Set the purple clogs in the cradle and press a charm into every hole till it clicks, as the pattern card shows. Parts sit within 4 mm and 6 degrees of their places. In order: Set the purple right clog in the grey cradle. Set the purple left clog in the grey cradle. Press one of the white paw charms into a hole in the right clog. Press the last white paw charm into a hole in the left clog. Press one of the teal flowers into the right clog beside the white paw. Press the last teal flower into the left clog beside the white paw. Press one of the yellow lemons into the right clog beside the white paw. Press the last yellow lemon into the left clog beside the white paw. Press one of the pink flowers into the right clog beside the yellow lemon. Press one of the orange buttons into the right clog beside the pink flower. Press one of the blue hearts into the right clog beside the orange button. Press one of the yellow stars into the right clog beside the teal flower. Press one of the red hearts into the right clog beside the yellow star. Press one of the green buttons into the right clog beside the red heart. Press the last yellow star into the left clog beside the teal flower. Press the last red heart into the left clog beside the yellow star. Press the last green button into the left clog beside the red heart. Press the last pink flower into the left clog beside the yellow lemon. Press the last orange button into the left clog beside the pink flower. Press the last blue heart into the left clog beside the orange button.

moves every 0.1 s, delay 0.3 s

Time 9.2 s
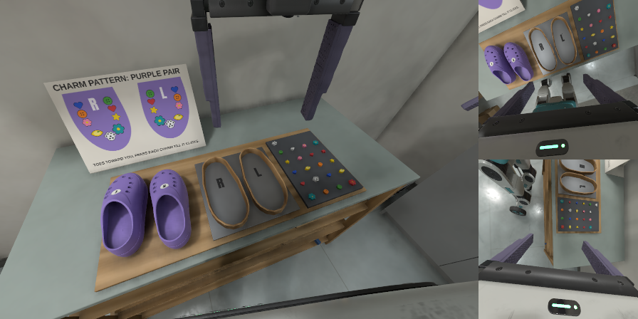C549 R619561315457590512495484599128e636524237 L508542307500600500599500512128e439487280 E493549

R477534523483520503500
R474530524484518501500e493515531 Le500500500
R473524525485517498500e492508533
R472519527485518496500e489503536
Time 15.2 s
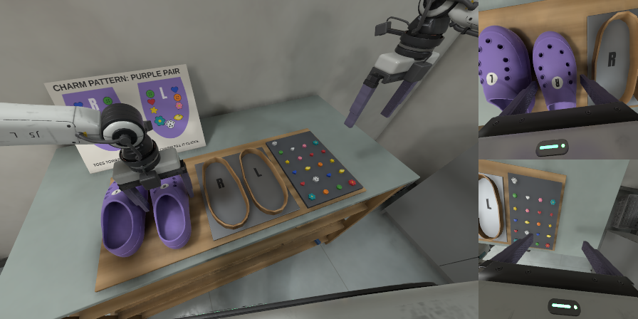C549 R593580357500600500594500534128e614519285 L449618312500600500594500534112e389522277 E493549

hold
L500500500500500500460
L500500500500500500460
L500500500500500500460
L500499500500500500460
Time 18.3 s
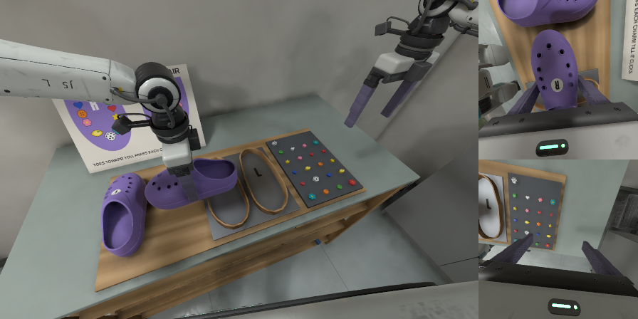C549 R593580357500600500594500533128e614519285 L468602318500600500466500594093e406509285 E493549

L512498504500463500500
L513498504501463500500e517491503
L513499505501463500500e518490502
L513501504500463500500
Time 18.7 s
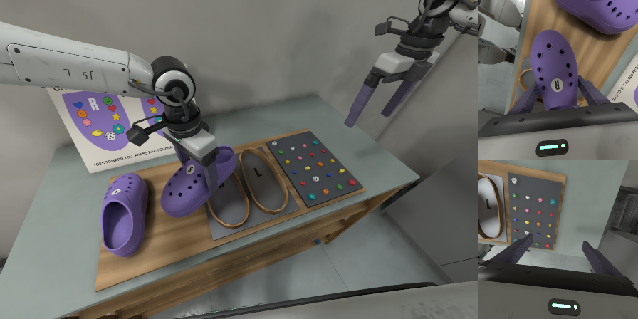C549 R593579357500600500594500533128e614519285 L473601320500600500420500561093e412507286 E493549

L513502504500464500500
L514504505500467500500
L515507505500472500500
L513514504500484500500
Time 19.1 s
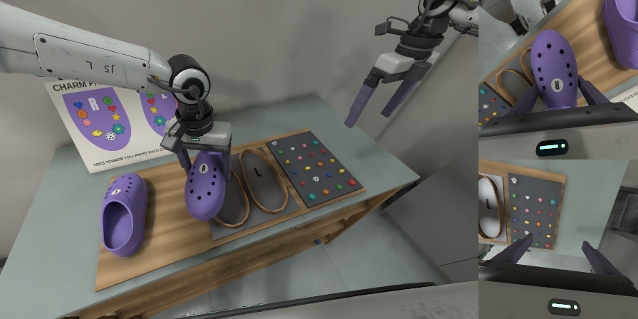C549 R593580357500600500594500534128e614519285 L479601322500600500400500507093e419504288 E493549

L509519503
L505514502
L502506501
hold
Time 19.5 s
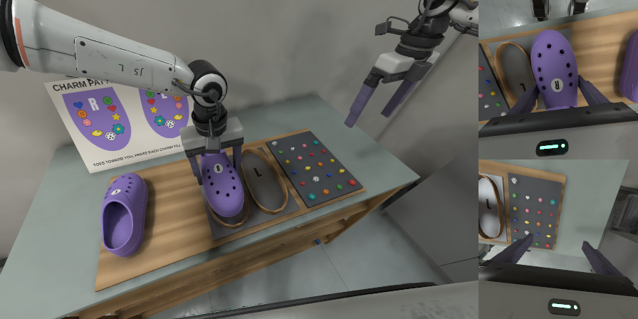C549 R593579357500600500594500534128e614519285 L485604324500600500405500468093e427504290 E493549

hold
L499500500500499500500
hold
hold
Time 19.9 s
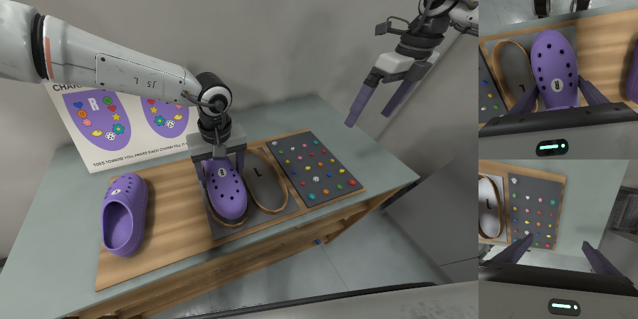C549 R593579357500600500594500534128e614519285 L487609325500600500405500468093e429507291 E493549

hold
L500505500
L500511500
L500514500
L501514500
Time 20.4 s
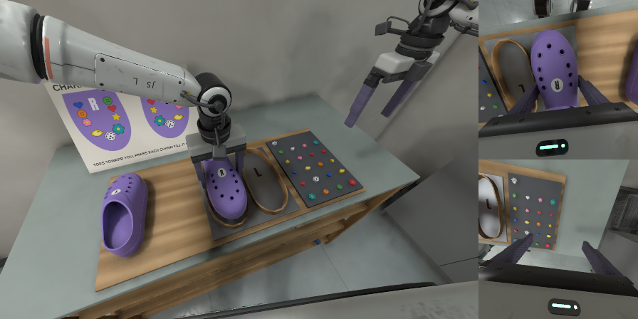C549 R593579357500600500594500534128e614519285 L486609325500600500406500467093e429507291 E493549

L501513500
L500511500
hold
L500501499
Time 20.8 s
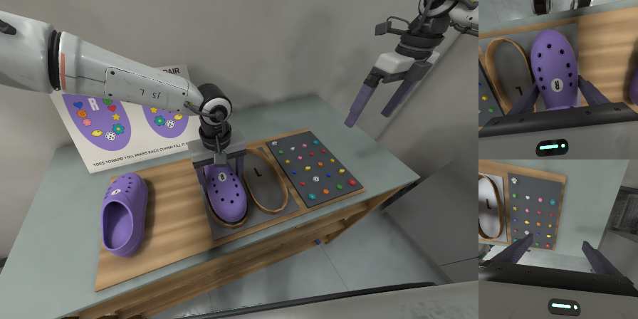C549 R593579357500600500594500533128e614519285 L487614325500600500406500467093e430510292 E493549

hold
hold
L500501500500500500517
hold
hold
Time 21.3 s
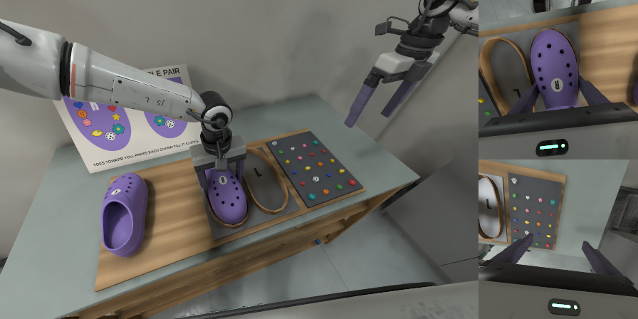C549 R593579357500600500594500534128e614519285 L487617325500600500406500467093e430512293 E493549

hold
hold
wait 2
L500500500
hold
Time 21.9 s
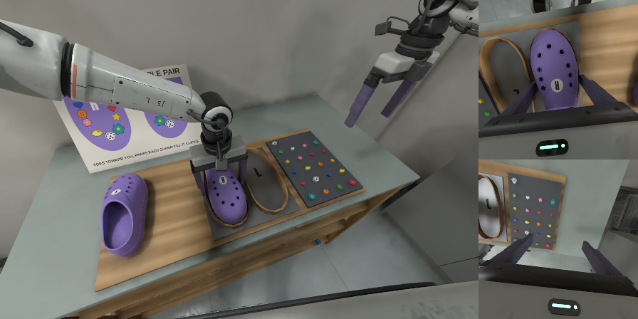C549 R593579357500600500594500534128e614519285 L487618325500600500406500467110e430512293 E493549

hold
L500491500
L500481500
L500467500
L499456500e493475489
L497451499e492474487
L495450498e490476486
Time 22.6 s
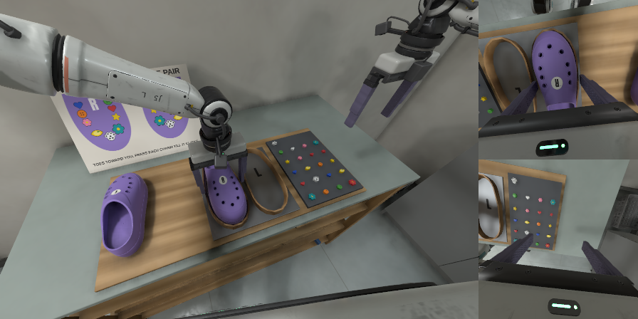C549 R593579357500600500594500534128e614519285 L487614325500600500406500467110e430509292 E493549

L491450498e487478485
L487451497e486480484
L483453496e484481483
L480454495499501500500e482483482
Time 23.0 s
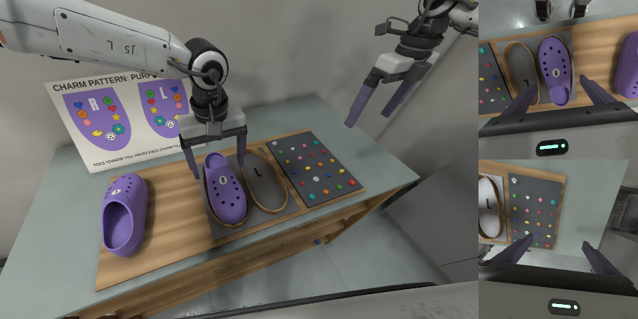C549 R593580357500600500594500534128e614519285 L485590324500600501406500467110e424496285 E493549

L475456494
L470460493500501500500
L465465491
L461470490
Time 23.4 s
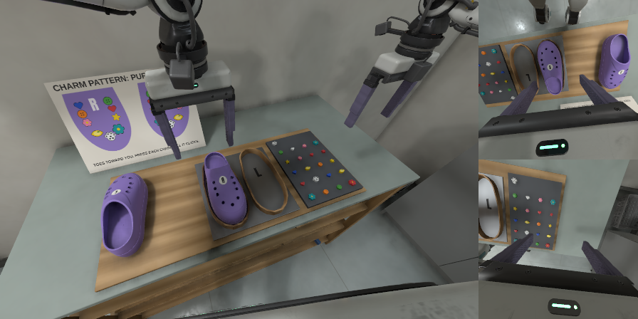C549 R593580357500600500594500534128e614519285 L477569322500600500405500468110e416489277 E493549

L457477489
L454485489499501501500
L452496488e468506476
L451505488e468510475
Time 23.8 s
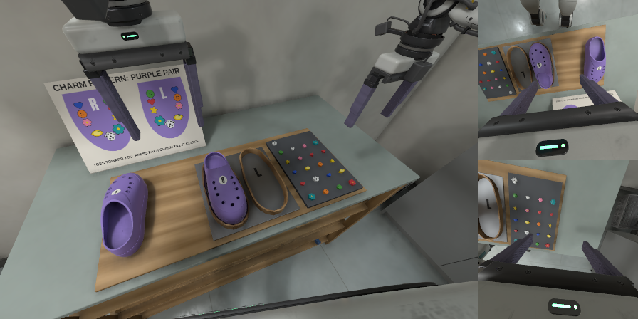C549 R593580357500600500594500534128e614519285 L461554318501600501405501469110e402486266 E493549

L453515489e468515477
L458524490500501500500e470519480
L464533491
L469539492
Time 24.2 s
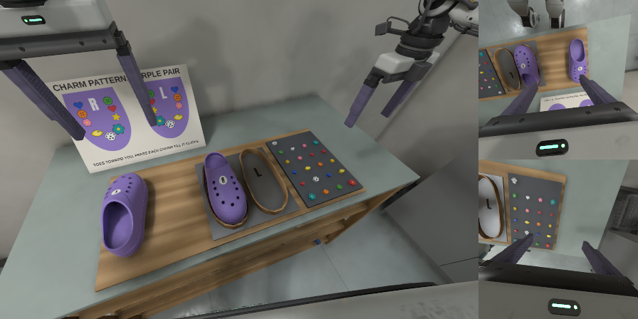C549 R593579357500600500594500533128e614519285 L439553313500600500405500469110e387491256 E493549

L476544494
L482546496500501501500e484528497
L487547497
L491546498
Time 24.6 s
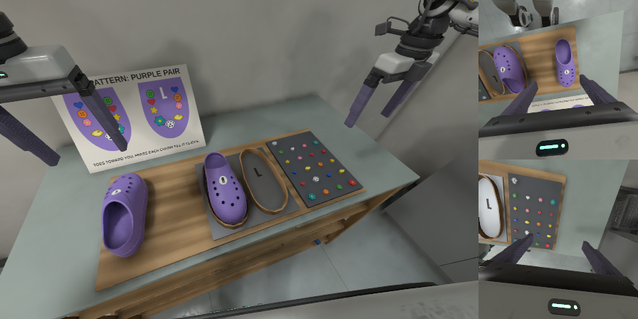C549 R593580357500600500594500533128e614519285 L425566310501600500404501470110e378499250 E493549

L496538499
L499528499500500500500e496517504
L500515500e497514503
L499506500
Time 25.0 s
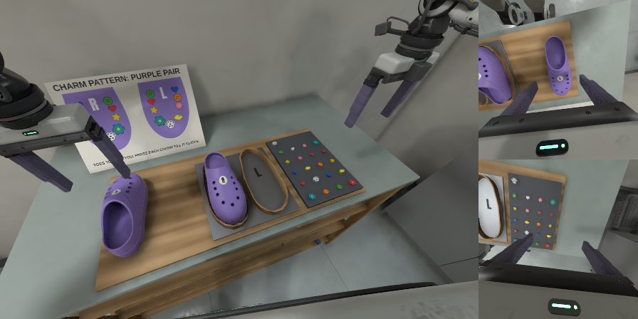C549 R593580357500600500594500533128e614519285 L419589308500600500404500471110e372511250 E493549

L500501500
hold
L500500500
hold
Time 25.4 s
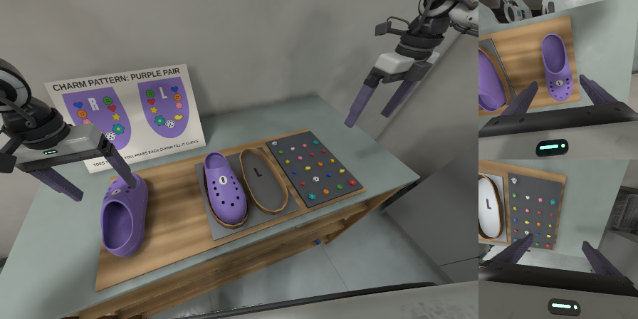C549 R593579357500600500594500533128e614519285 L418595308500600500404500472110e371515251 E493549

hold
L500510500500498500503
L500521499500496500500
L500532499500497500500
L500537500500498500500e499517507
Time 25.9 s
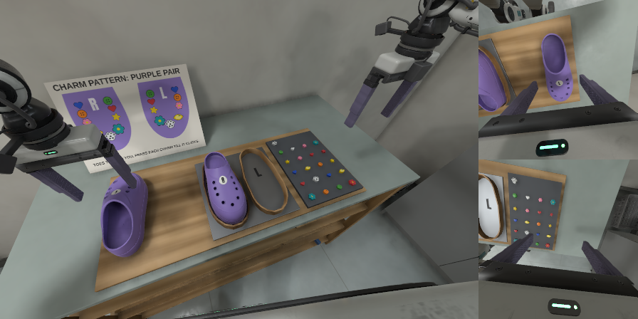C549 R593579357500600500594500534128e614519285 L418597308500600500405500470110e371515251 E493549

L500535500e500518508
L500528500
L501521500
L501515500
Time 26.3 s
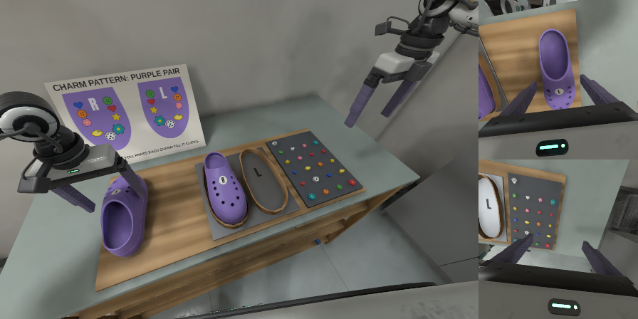C549 R593579357500600500594500534128e614519285 L418610308500600499406500467113e371520253 E493549

L500508500
hold
hold
L500499500500500500460
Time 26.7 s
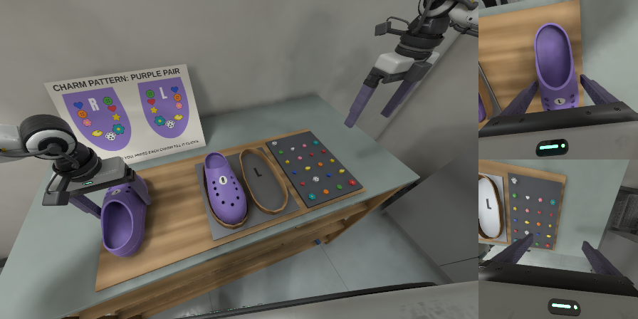C549 R593580357500600500594500534128e614519285 L419619308500600500406500467113e372524256 E493549

L500499500500500500460
L500500500500500500460
hold
L500500500500500500460
L500500500500500500490
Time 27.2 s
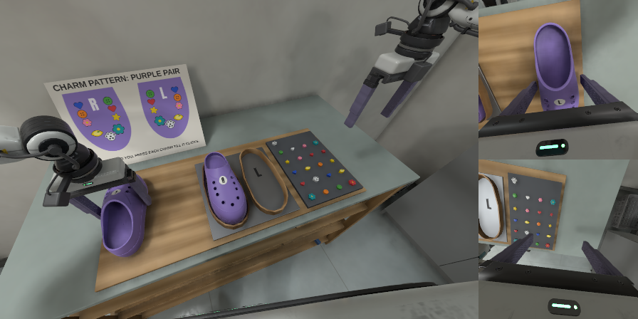C549 R593580357500600500594500533128e614519285 L419619308500600500406500467098e371524256 E493549

L500500500500500500490
L500500500500500500490
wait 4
L500491500
L501481501
L509468503
L519459505
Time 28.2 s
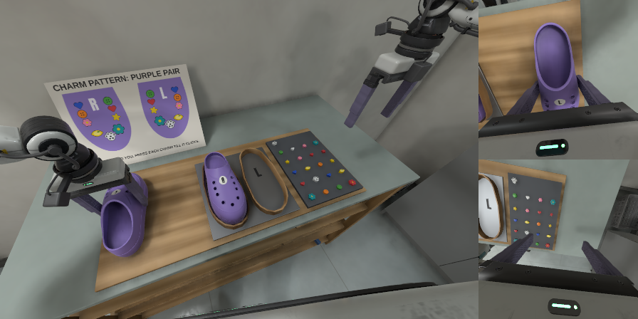C549 R593580357500600500594500534128e614519285 L419619308500600500406500467093e371524255 E493549

L527460508500502500500e514478515
L532466510500506500500e518479520
L533471510500518500500
L532476509500531500500
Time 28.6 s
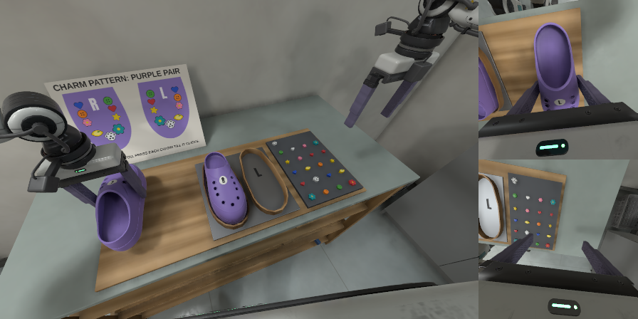C549 R593580357500600500594500534128e614519285 L424604309500600500406500467093e374517258 E493549

L532479509500537500500
L533481509500538500500
L534482510500538499500
L534483510500537499500e523492519
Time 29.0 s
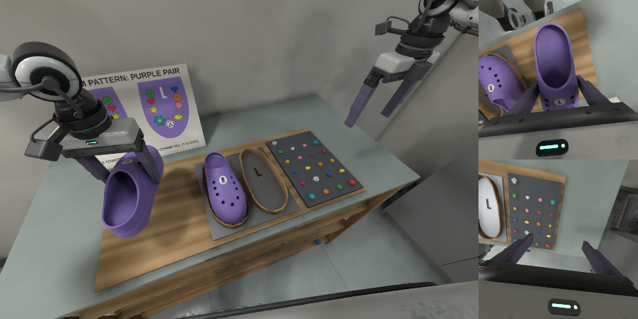C549 R593579357500600500594500534128e614519285 L437592313500600500400500494093e381512265 E493549

L534484510500537500500e525492519
L535485510501538500500e526496519
L536488510501538499500e527499519
L536489511500538499500e529499518
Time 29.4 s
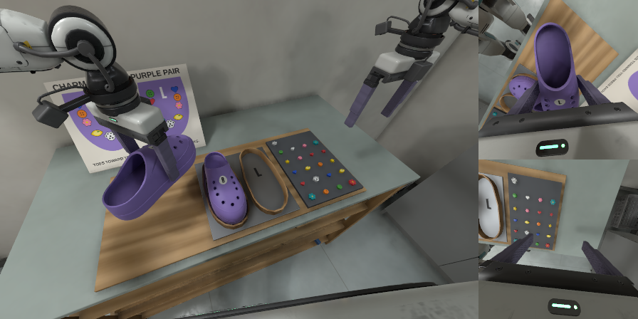C549 R593579357500600500594500534128e614519285 L454584318500600499417500556093e394508277 E493549

L537490511500538500500
L537492511501537500500
L537494511501537499500
L537496511500538499500
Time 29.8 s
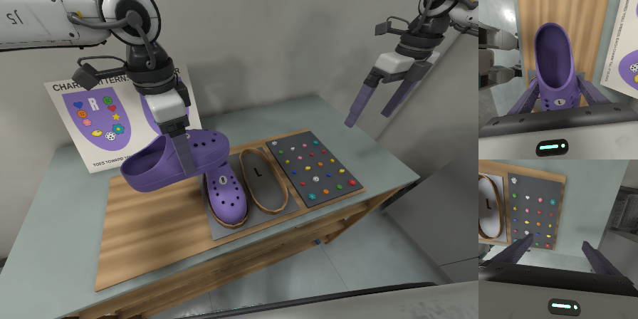C549 R593579357500600500594500534128e614519285 L470578322500600499463501593093e408508285 E493549

L538499511500538500500
L538502510501538500500
L537505511501538499500
L536509511501538499500
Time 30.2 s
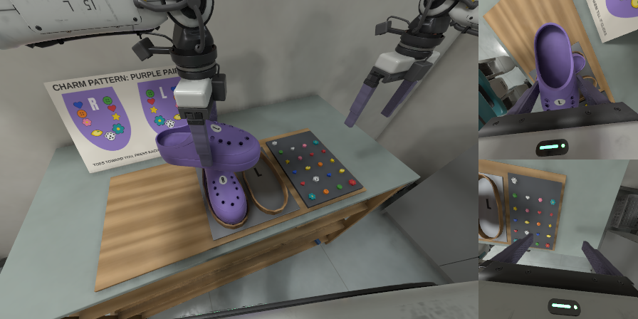C549 R593579357500600500594500534128e614519285 L484576326500600499513501599093e419510290 E493549

L534515510501538500500
L532520509501536500500
L529526509501531500500
L525532508501524499500
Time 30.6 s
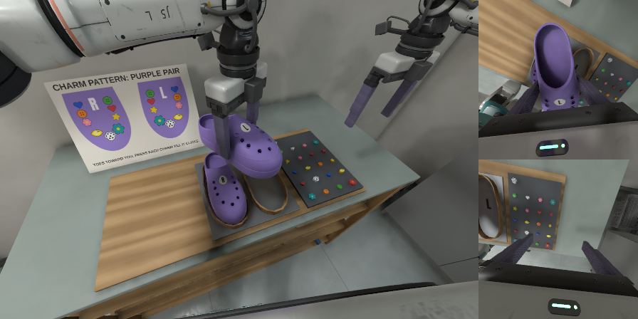C549 R593579357500600500594500533128e614519285 L501578331500600499566500575093e436515294 E493549

L520539506501513499500
L514544505
L508539503
L503530502
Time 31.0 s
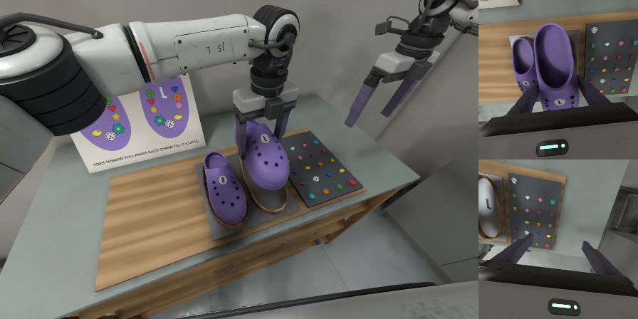C549 R593579357500600500594500534128e614519285 L515592335500600500594500534093e452526296 E493549

L501517500
L500506500500500500500
L500501500
hold
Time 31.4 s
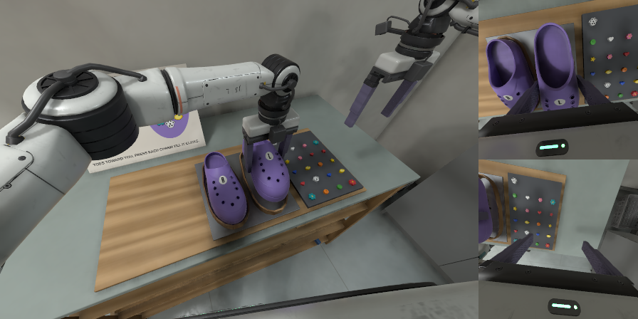C549 R593579357500600500594500534128e614519285 L518608336500600500594500533093e455533296 E493549

L500500500
hold
hold
L500505500
L500511500
